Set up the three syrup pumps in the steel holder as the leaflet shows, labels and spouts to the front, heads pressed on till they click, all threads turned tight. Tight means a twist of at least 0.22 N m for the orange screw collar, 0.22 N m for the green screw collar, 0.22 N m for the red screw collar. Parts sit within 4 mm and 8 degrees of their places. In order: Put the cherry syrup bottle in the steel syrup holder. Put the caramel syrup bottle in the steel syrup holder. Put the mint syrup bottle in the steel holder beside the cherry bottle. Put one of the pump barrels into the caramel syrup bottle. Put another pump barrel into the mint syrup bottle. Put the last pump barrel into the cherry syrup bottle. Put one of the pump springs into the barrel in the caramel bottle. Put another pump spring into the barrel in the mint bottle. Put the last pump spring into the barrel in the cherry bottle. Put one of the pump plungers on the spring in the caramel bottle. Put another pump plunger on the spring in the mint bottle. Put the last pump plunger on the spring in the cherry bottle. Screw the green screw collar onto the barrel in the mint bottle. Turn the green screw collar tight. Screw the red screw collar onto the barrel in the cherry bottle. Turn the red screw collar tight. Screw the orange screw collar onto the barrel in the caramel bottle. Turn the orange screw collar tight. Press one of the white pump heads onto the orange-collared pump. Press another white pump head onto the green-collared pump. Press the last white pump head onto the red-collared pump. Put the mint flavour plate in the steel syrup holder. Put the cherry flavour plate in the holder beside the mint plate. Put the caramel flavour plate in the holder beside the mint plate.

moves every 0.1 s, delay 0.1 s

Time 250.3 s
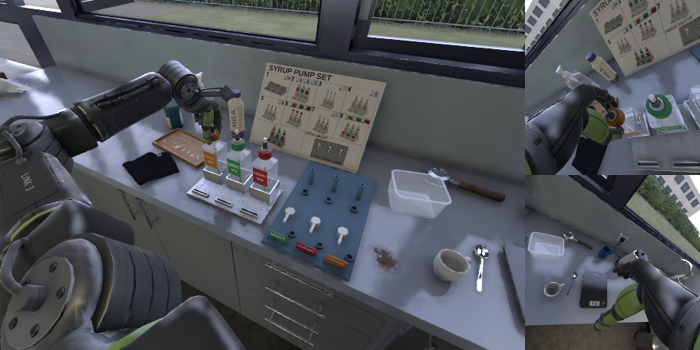C541 R626551303500600500574500567096t515488623i521606624m504606625r487607622l472604602e615541221 L465601411499600500498500400039t515480625i524426625m506426626r490460564l479461558e414557329 E548541

L500498498500447500500l500500501
L500498499500445501500
L500498499500445501500e545479528
L500498498500446501500
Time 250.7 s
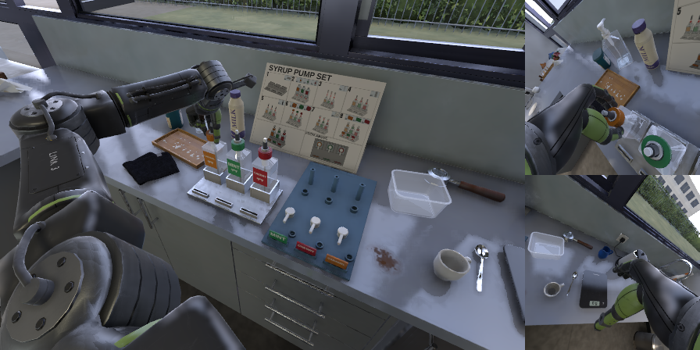C541 R625551303500600500574500567096t515488623i521606624m504606625r487607622l472604602e615541221 L465601411500600500569500428039t515480625i524426625m506426626r490460566l479461560e428550340 E548541

L500496498500446500500
L501498497499456500500t500494500i500510500m500505500e545489517
L501498497499473500500
L500497498500488500500i500505500m500505500
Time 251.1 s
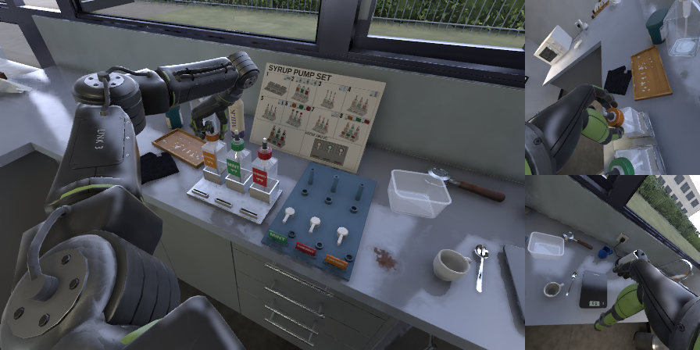C541 R625551303500600500574500567096t515488623i521606624m504606625r487607622l472604602e615541220 L465601411500600500599500489033t515478625i524431626m506428626r490460566l479461560e444545347 E548541

L499498497500496500500t500500499i499499500m500506500
Lt500497499i499503499m500501499
Lt501483496i499510497m500506497r500499499l500500499
Lt503471492i498515496m500510495r500500497l501500497
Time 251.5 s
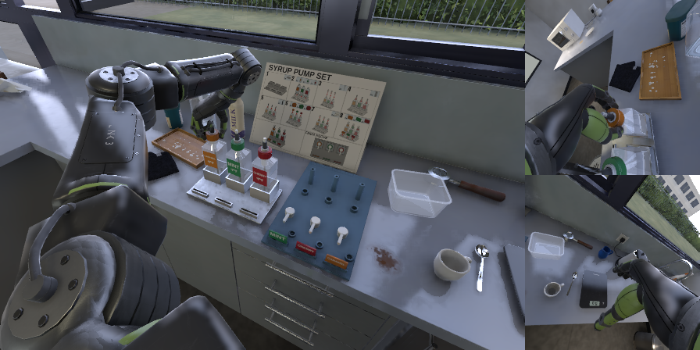C541 R625551303500600500574500567096t515488623i521606624m504606625r487607622l472604602e615541220 L465601411500600500600500496032t515479624i524432626m506431626r490460566l479461560e445545347 E548541

Lt503471491m500512496
Li498514496r500500497l501499497
L500498499500504500500t503473492i498515496r500500497l501499497
L500498499500512500500t503474492
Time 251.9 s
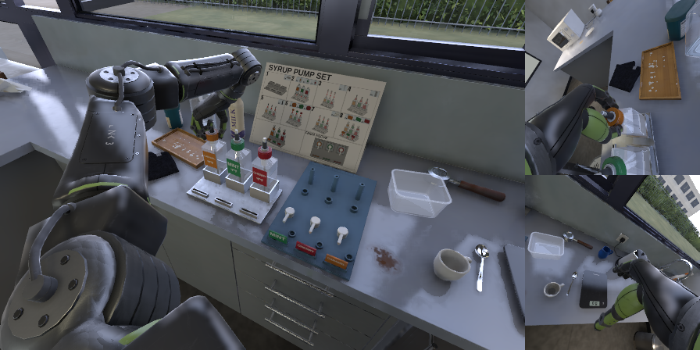C541 R625551303500600500574500567096t515488623i521606624m504606625r487607622l472604602e615541220 L465601411500600500600501495029t515476624i524433626m507431625r490460562l479461556e444545347 E548541

L499499498500525500500t503475493r500500497l500500498
L499499498500541500500
L499499498500552500500t502477493i498513496m499510496r500499497l500500498
L499499498500555500500t502476493l500499498
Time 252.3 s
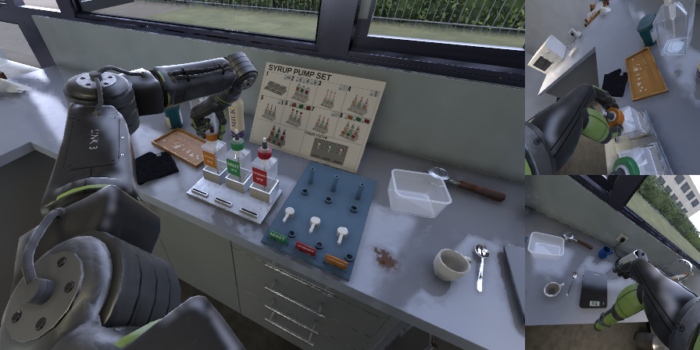C541 R625551303500600500574500567096t515488623i521606624m504606625r487607622l472604602e615541220 L464601411499600500587501450029t516476624i524433626m506432625r490460559l479460554e430549341 E548541

L499499499500555500500t502474492i498514496m499511496
L500500499500556500500t502471490i497516495m500512495r499499499l500499499
L500500499500550499500t502470490l500499499
L499499499500539499500r500499499
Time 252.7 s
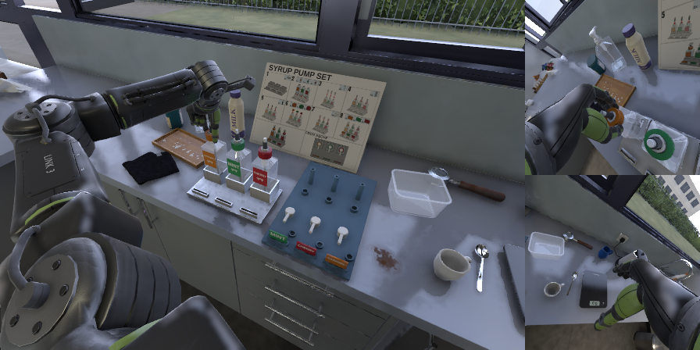C541 R625551303500600500574500567096t515488623i521606624m504606625r487607622l472604602e615541221 L465601411499600500524500403028t516476624i524433626m506432625r490459557l478459552e415556331 E548541

L499499499500531500500i498517495r500498499
L499500499500529500500e494507493
L499500499500528499500
L499499499500528499500
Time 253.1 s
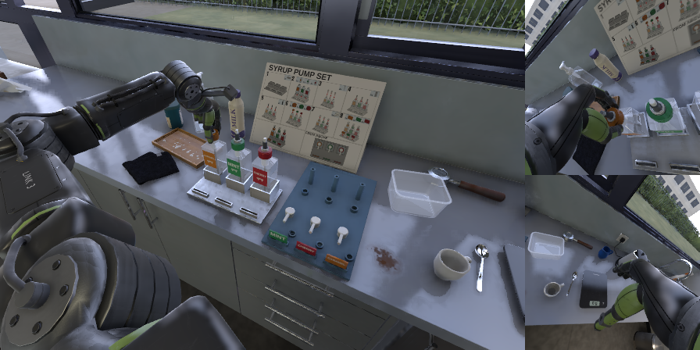C541 R625551303500600500574500567096t515488623i521606624m504606625r487607622l472604602e615541221 L465601411499600500476500403028t516476624i524433626m506432625r490457556l478458551e411559327 E548541

L499499499500528500500
L500499499500528500500t502472491i497516495m500512496
L500500499500528500500
L500500499500528500500
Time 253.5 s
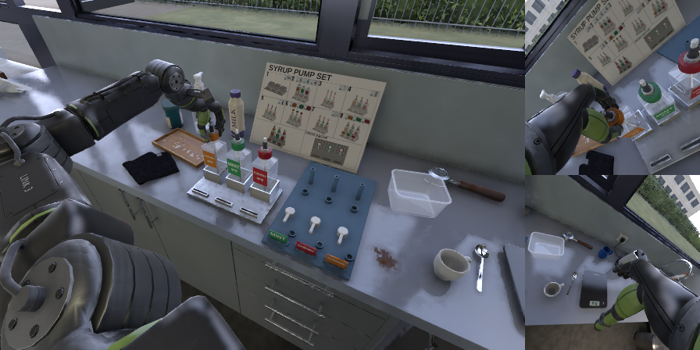C541 R625551303500600500574500567096t515488623i521606624m504606625r487607622l472604602e615541221 L465601412499600500439500420029t516476624i524433626m506432625r490457556l478458551e412559328 E548541

L499499499500528500500
L499499499500529500500
L500499499500529500500
L500499499500528500500
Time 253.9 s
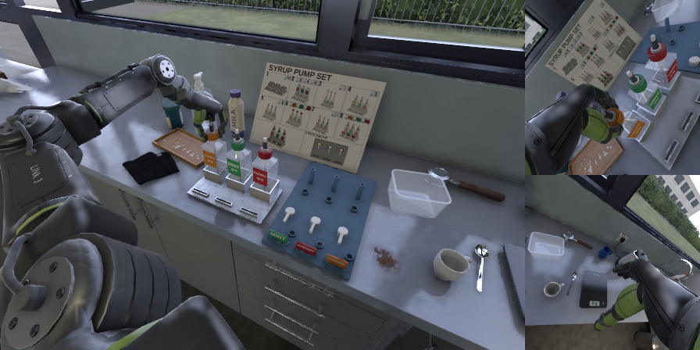C541 R625551303500600500574500567096t515488623i521606624m504606625r487607622l472604602e615541221 L465601412500600500412500452029t516476624i523433626m506432625r490457556l478458551e418555333 E548541

L500499499501525500500
L500499499501521501500
L500498498500514501500t500486497i499508498m500506498e518491511
L500498498500506500500t499500500i500501500m500501500
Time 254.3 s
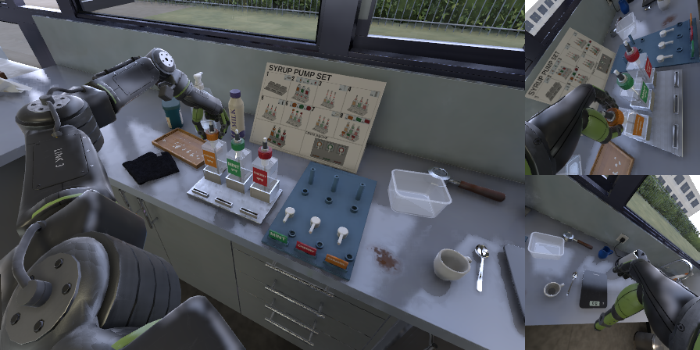C541 R625551303500600500574500567096t515488623i521606624m504606625r487607622l472604602e615541221 L465601412499600500401499484029t516476624i524433626m506432625r490457556l478458551e425551339 E548541

L500498498500499500500t500502500i500498500m500498500
L500499498500493500500t500503500i500496500m500496500
L499500498500482500500t500504500i500493500m500494500r500501502l500501501
L499500497500467501500t500503500m500495500r500500504l501503503
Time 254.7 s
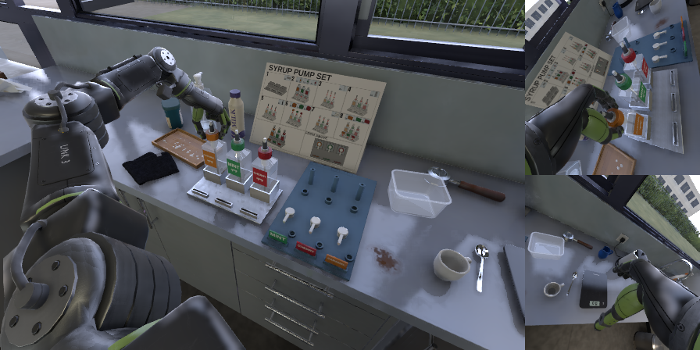C541 R625551303500600500574500567096t515488623i521606624m504606625r487607622l472604602e615541220 L465601412499600500402499479035t515480625i524430626m506429625r490457556l478458551e422552336 E548541

L500498497500458500500t500501500i500497500m500498500r500501504l500502505
L500497498501456500500t500499500r500502506
L500498498501456500500i500501500r500502505l500500502e486514485
L501498498501456500500r500500503l501500502
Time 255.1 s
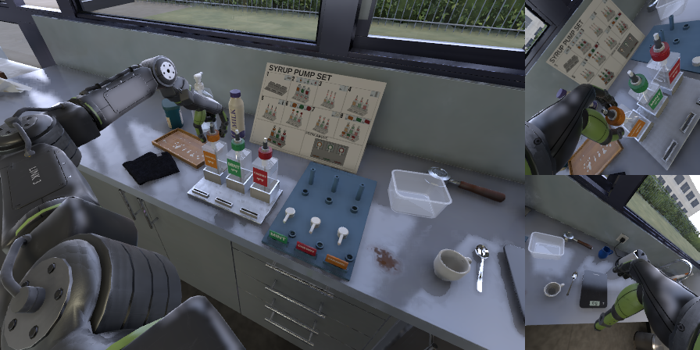C541 R626551303500600500574500567096t515488623i521606624m504606625r487607622l472604602e616541221 L464601412498600500431499428040t515481625i524425626m506426625r490459562l478461556e412559328 E548541

L501498499501457499500r500500502
L499498499500456500500r500500502l500500502
L499498498500453500500l500500502
L500498498500450500500
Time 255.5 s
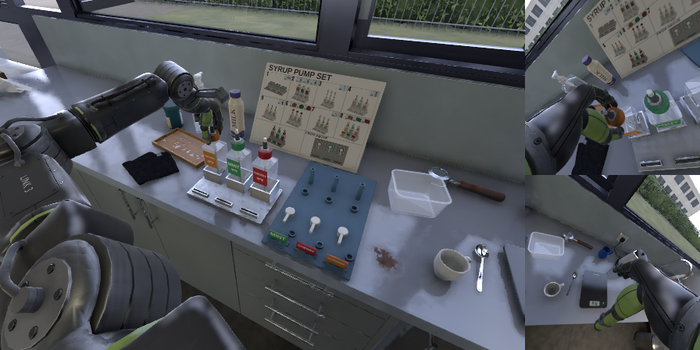C541 R626551303500600500574500567096t515488623i521606624m504606625r487607622l472604602e615541221 L464601411499600500488500401040t515481625i524426626m506426625r490459565l478461558e413558328 E548541

L501499498500447500500
L501498499500446501500l500500501
L500498499500446501500e542476527
L500498498500445501500
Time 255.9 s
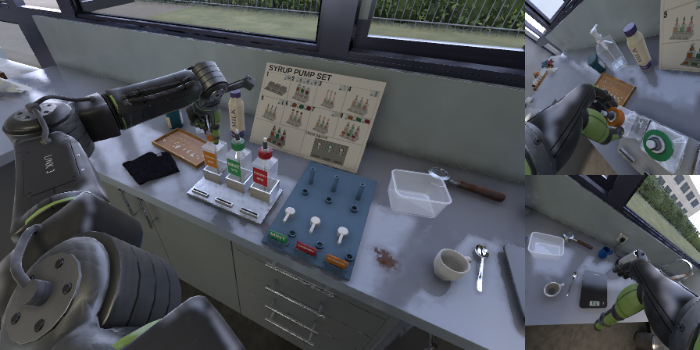C541 R625551303500600500574500567096t515488623i521606624m504606625r487607622l472604602e615541221 L465601411500600500561500421040t515481625i524426626m506426625r490459566l478461559e426550339 E548541

L499496498500445501500
L500498497500448500500t500494500i500507500m500506500
L501498497500464500500m500510500
L501498498499482500500t500494500i500507500m500505500
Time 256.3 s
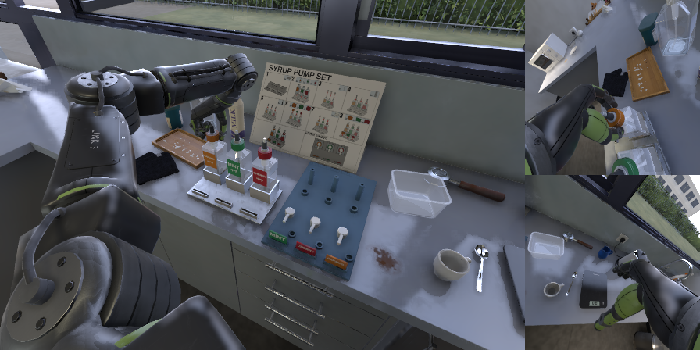C541 R625551303500600500574500567096t515488623i521606624m504606625r487607622l472604602e615541220 L465601411500600501599500485034t515478625i524430626m506429625r490459566l478461560e443546347 E548541

L500498498500493500500t500498499i500503499m500500499
L500499498500498500500t502483496i499508498m500505497r500500499l501500499
L500499498t503471491i498514496m500512495r500500497l501500497
L500498498t505463486i497519494m499517494
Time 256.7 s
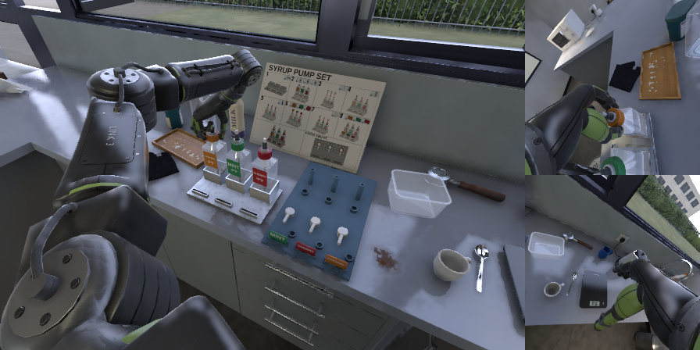C541 R625551303500600500574500567096t515488623i521606624m504606625r487607622l472604602e615541220 L465601411499600500600501495030t515477624i524432626m506431625r490459565l479461559e445546347 E548541

L500498498500502500500m499517493r500500497l501500497
L500498498500508500500t505464486i497520493m499518493r500500497l501499497
L499498498500517500500t505465486m500517493
L498498498500533500500t504467488i497519494m500516494r500500497l500500498
